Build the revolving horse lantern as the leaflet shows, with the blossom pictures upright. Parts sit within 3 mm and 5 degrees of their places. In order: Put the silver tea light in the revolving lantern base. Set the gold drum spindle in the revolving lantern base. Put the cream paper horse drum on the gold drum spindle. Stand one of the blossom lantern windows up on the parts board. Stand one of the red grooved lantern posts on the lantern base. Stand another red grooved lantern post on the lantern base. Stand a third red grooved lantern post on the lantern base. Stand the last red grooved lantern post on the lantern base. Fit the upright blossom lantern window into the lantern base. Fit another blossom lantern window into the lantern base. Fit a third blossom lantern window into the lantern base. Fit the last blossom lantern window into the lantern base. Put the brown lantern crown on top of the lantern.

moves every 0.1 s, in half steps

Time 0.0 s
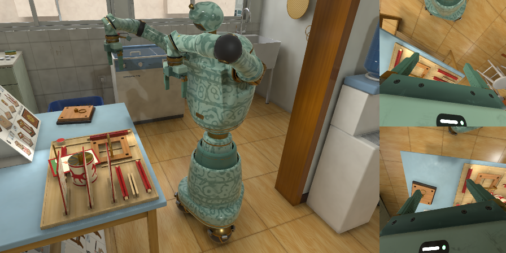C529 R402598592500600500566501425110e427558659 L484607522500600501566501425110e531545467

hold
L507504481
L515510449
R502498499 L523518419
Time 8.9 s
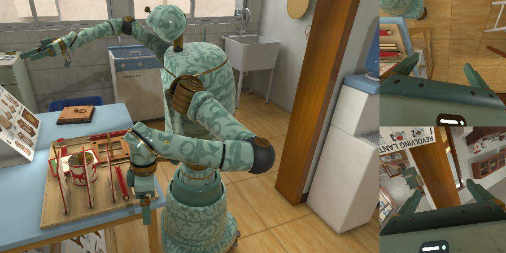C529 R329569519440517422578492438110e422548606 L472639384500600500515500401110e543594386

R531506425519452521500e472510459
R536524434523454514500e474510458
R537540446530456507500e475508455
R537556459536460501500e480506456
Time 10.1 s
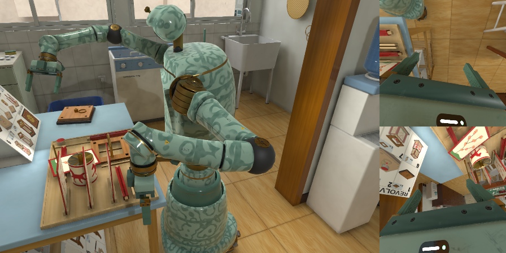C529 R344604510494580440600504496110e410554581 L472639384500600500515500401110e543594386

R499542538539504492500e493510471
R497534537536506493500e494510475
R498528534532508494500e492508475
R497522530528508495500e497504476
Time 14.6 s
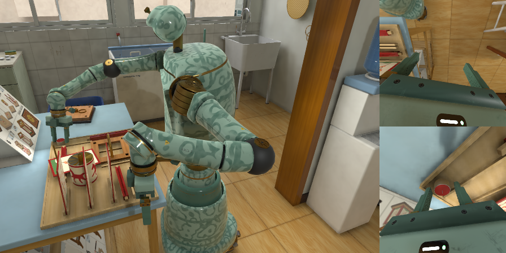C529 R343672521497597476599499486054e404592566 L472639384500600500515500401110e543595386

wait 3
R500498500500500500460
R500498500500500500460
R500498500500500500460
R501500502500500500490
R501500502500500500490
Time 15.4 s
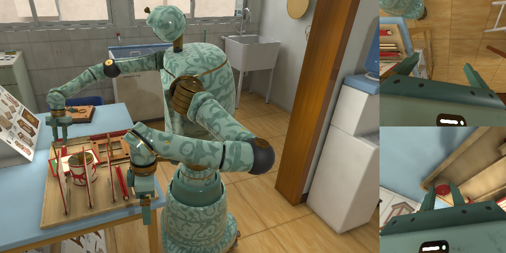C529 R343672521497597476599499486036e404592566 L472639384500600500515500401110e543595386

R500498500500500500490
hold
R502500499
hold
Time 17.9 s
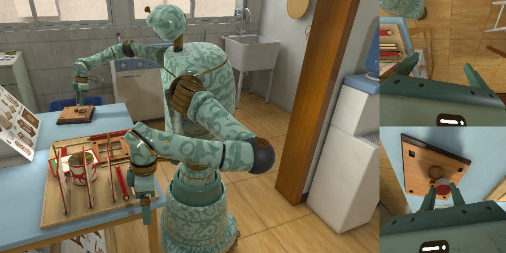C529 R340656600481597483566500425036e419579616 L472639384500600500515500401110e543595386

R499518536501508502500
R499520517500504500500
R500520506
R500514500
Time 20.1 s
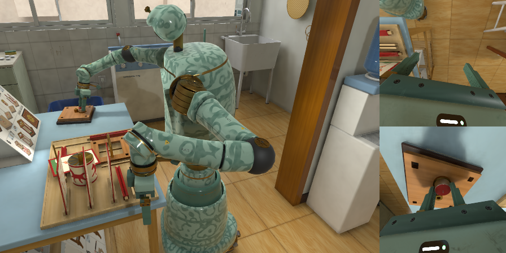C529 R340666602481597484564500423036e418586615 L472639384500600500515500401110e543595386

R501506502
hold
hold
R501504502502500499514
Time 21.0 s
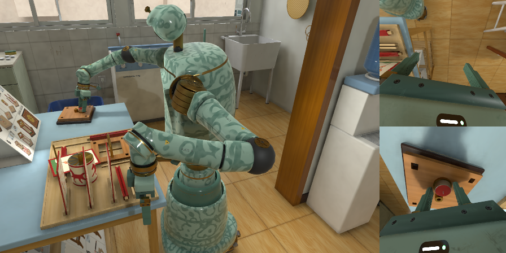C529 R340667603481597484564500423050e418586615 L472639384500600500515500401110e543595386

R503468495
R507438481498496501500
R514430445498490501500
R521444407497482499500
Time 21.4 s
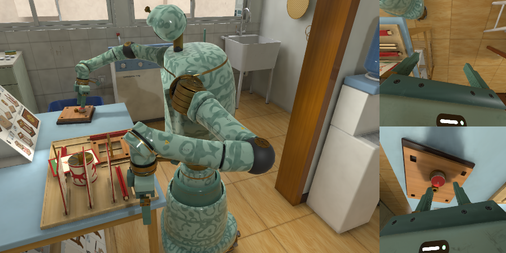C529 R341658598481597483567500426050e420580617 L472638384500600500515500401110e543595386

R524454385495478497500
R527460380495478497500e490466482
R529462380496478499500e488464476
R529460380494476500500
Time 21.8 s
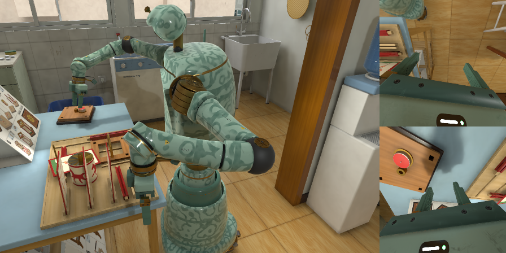C529 R347649573485596478578498437050e418572614 L472639384500600500515500401110e543595386

R529462380493476498500
R527464380493478498500
R527466380494478500500
R528464378494476502500
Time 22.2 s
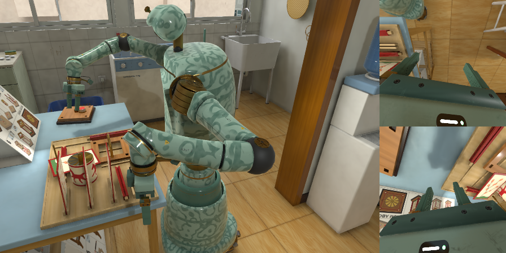C529 R353641548489595472587495451050e414568607 L472639384500600500515500401110e543595386

R528466378492476502500
R529470380492478501500
R529474380492478501500
R526474378492478502500
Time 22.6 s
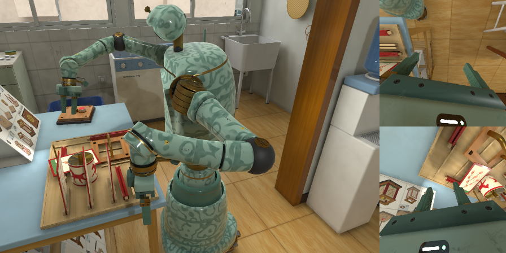C529 R359635523494594466594494466050e410566595 L472639384500600500515500401110e543595386

R526474378492478502500
R528476378492478502500
R528478378491478505500
R528480378491476505500
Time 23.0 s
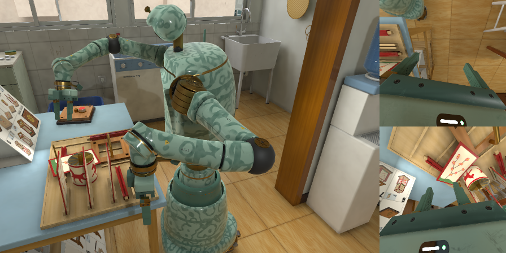C529 R365630497498592461598495482050e406566579 L472639384500600500515500401110e543595386

R528482378491478505500
R528484376491478505500
R528484376489478506500
R526486378489478506500
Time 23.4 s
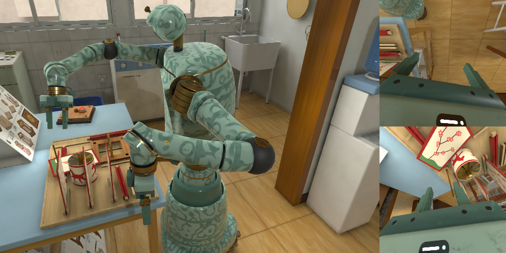C529 R372627471503589455600497499050e406569559 L472639384500600500515500401110e543595386

R522488392491482505500
R519492408493486504500
R513500435494490506500
R508510460495494504500
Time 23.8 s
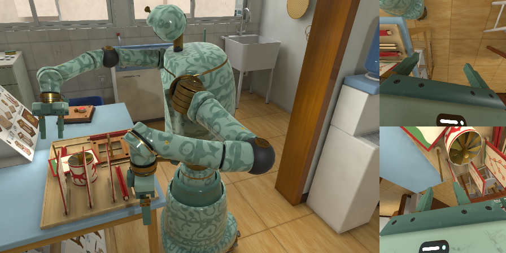C529 R376626451506587451599500511050e410572541 L472639384500600500515500401110e543595386

R501512483
R501510496
R499506503
R499504503
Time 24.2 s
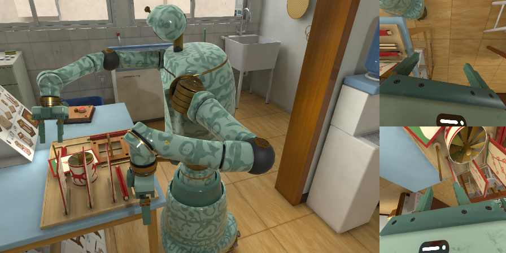C529 R377628449506587450599500512050e411574539 L472639384500600500515500401110e543595386

hold
hold
hold
R501514502500498500478
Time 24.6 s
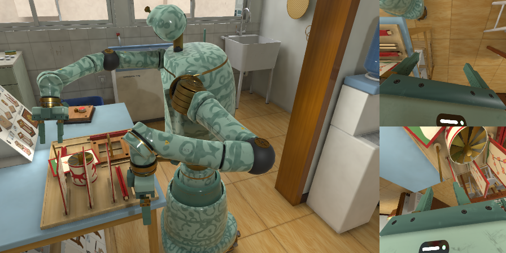C529 R377628449506586450599500512050e411575539 L472639384500600500515500401110e543595386

R499530504
R499540504
R499542504
R501536502
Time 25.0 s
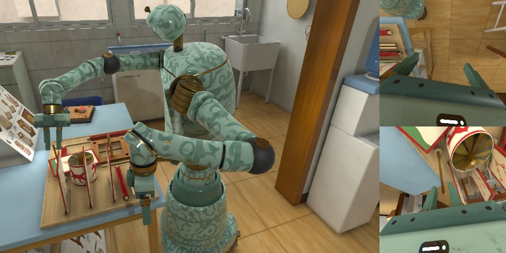C529 R376637450506586450599500512028e410579539 L472639384500600500515500401110e543595386

R500528500
R502514499
hold
R501500502
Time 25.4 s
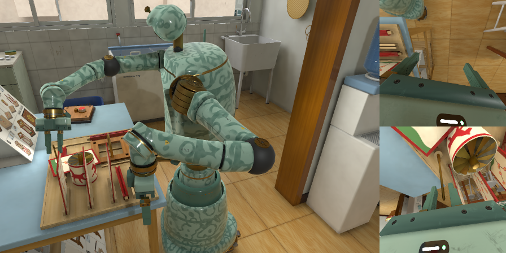C529 R377640450506586450599500512028e411581539 L472639384500600500515500401110e543595386

hold
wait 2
R500498500500500500472
hold
hold
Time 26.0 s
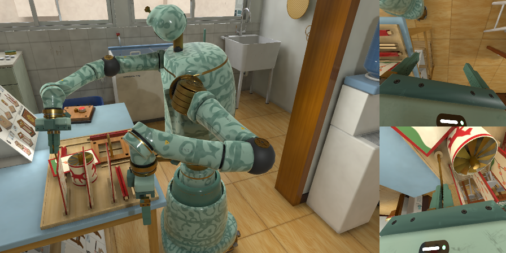C529 R376640450506587450599500512005e411581539 L472639384500600500515500401110e543595386

hold
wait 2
R500484500
R501470502
R501456502501500502500
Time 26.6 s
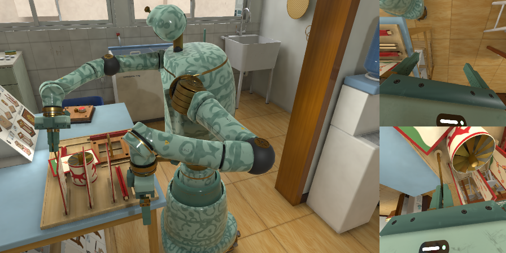C529 R376637450506587450599500512005e410580539 L472639384500600500515500401110e543595386

R499450509501502502500
R491448537502508499500
R482454569504516499500
R473464599506522498500
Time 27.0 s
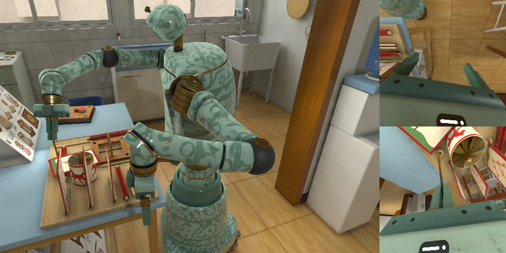C529 R374627457503587451600500506005e408572547 L472639384500600500515500401110e543595386

R467474615507526496500e487452598
R465480622507528496500
R466482624508528498500
R466484624508528498500
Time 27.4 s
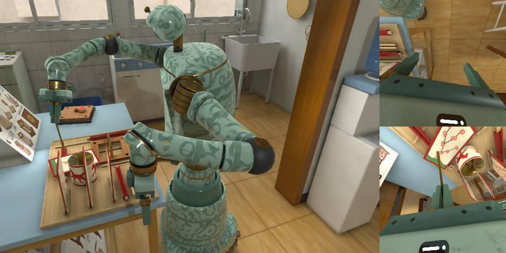C529 R367622481495590456599499487005e406563568 L472639384500600500515500401110e543595386

R466486624506530498500
R466488624504530499500
R467490626504530499500
R467490626504530499500
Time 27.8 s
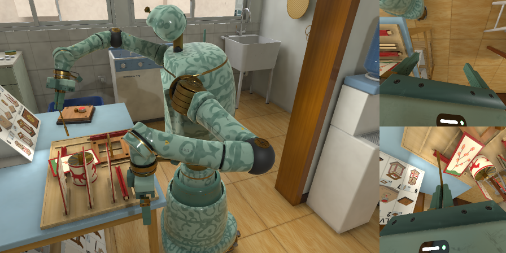C529 R359620507486591460594499466005e409559587 L472639384500600500515500401110e543595386

R464494625504530501500
R464496625503530501500
R464498625503530501500
R466498624500530500500
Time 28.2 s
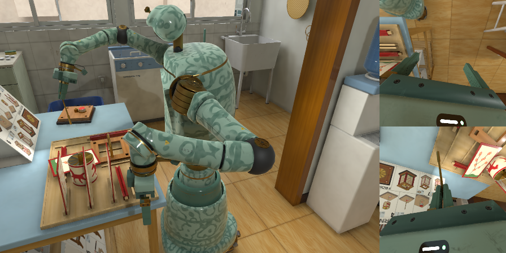C529 R351619533477591466584501446005e415558602 L472639384500600500515500401110e543595386

R466500624501530502500
R464502625501530502500
R464504623499530503500
R465506622499530504500e526512542
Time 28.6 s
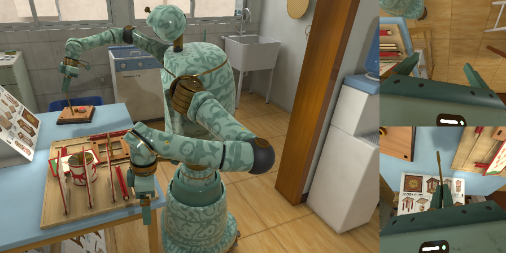C529 R343619558470591471571501429005e421561614 L472639384500600500515500401110e543595386

R465508622499530504500e524512536
R465508622497530505500e520514531
R467510620497528505500e517520528
R469508608497526505500e513518521
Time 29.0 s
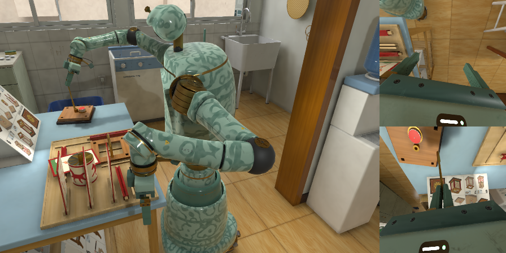C529 R335621584461589476554502416005e425564621 L472639384500600500515500401110e543595386

R475506592497522505500e506514513
R480504569497516503500
R486504549499512503500
R493510525
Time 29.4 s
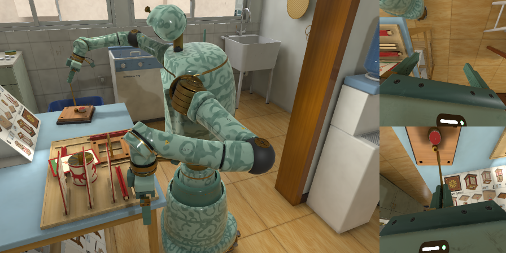C529 R331622600456588480543501410005e426567623 L472639384500600500515500401110e543595386

R499516509
R500514500
R500506500
hold
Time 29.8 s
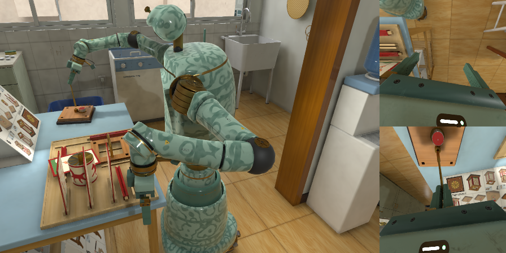C529 R330625601456588480542501409005e426568623 L472639384500600500515500401110e543595386

R502500499
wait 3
R500500500
R497504499
R497506497
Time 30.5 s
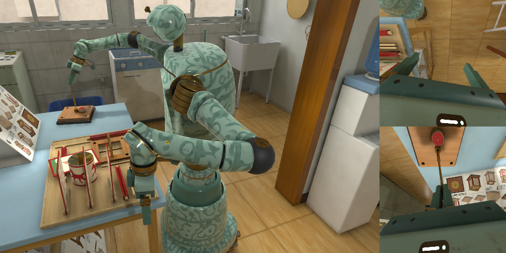C529 R330626601456588480542501409005e426568623 L472639384500600500515500401110e543595386

R499508498
R502510499
R503510501
R500510500
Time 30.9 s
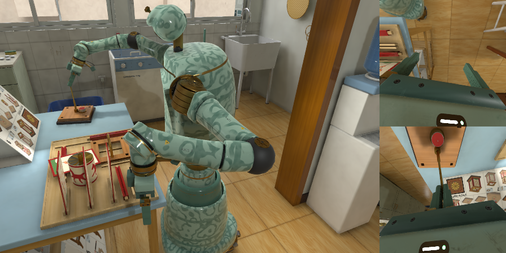C529 R330628600456588480542501409005e425569623 L472639384500600500515500401110e543595386

R500510500
R500510500
R503510501
R502510499
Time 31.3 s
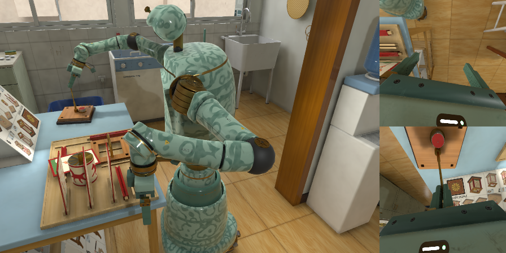C529 R330631600456588480542501409005e425570623 L472639384500600500515500401110e543595386

R502510499
R500510500
R501510502
R502510499
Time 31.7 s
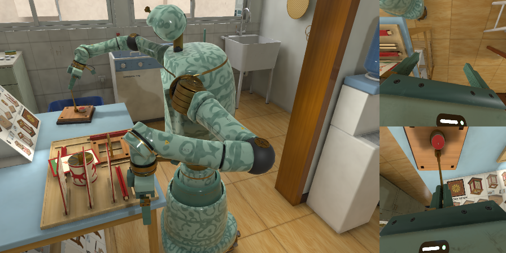C529 R330633600456588480542501409005e425571623 L472639384500600500515500401110e543595386

R502510499
R500508500
hold
hold
